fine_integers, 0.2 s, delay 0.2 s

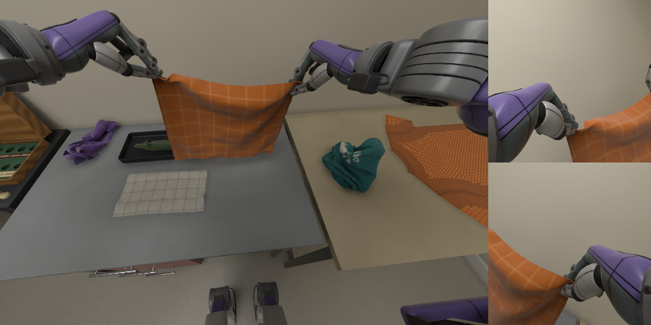R 478 -149 1139, 40 33 -85, 88 12 46, 0, tips 18 41 125, 25 50 126, 6 42 123, -10 43 56. L 481 138 1186, 41 -48 -77, -78 25 -57, 0, tips 11 -42 124, 21 -45 124, 6 -51 127, -10 -43 55. Base. Head -5 55. Camera 143 -6 1340, 57 -5 -82, -9 -100 0
47781,-14889,113870,18432,22738,8099,0,1761,4059,12506,2519,5008,12570,555,4226,12272,-986,4277,5553,48119,13823,118631,-15768,24122,-10180,0,1130,-4174,12416,2130,-4504,12384,577,-5083,12694,-983,-4294,5527,0,0,0,-859,9582

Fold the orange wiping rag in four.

48134,-14819,117136,17711,21651,7143,0,1911,7090,11054,1853,3406,11836,394,3335,11669,-985,4281,5548,47943,14928,117236,-17466,22794,-9786,0,1850,-7123,11071,1921,-3425,11874,483,-3381,11689,-979,-4212,5595,1,-2,0,-863,9581
